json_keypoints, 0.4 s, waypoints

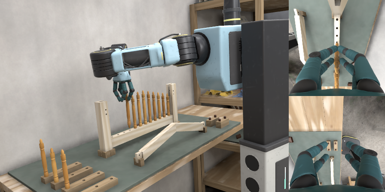R 372 -370 313, 0 0 -100, -97 -26 0, 43, tips 19 -30 131, 19 30 131, -19 30 131, -19 -30 131. L 457 288 251, 0 0 -100, 97 25 0, 0, tips 19 8 130, 19 -5 130, -19 -14 131, -19 14 131. Base. Camera -686 858 485, 84 -50 -18, -52 -85 -8
{"right": {"points": [372.1, -370.1, 432.6, 402.6, -362.2, 312.5, 341.3, -378.5, 312.6], "thumb": [18.6, -29.6, 131.2], "index": [18.6, 29.9, 131.1], "middle": [-18.6, 29.9, 131.1], "ring": [-18.6, -29.9, 131.1]}, "left": {"points": [456.3, 288.3, 371.2, 466.4, 291.0, 251.2, 447.0, 285.9, 251.2], "thumb": [18.6, 8.3, 130.4], "index": [18.6, -4.8, 130.3], "middle": [-18.6, -14.4, 130.9], "ring": [-18.6, 14.2, 131.0]}, "base": [0.0, 0.0, 0.000]}

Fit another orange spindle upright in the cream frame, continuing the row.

{"right": {"points": [372.2, -370.4, 432.5, 403.0, -362.4, 312.4, 341.1, -378.7, 312.5], "thumb": [18.6, -29.9, 131.2], "index": [18.6, 30.5, 131.4], "middle": [-18.6, 30.4, 131.4], "ring": [-18.6, -30.4, 131.4]}, "left": {"points": [455.5, 289.1, 353.1, 465.5, 291.8, 233.1, 446.2, 286.7, 233.0], "thumb": [18.6, 6.2, 129.7], "index": [18.6, -1.4, 128.7], "middle": [-18.6, -10.0, 129.9], "ring": [-18.6, 9.7, 129.4]}, "base": [0.2, 0.0, 0.000]}
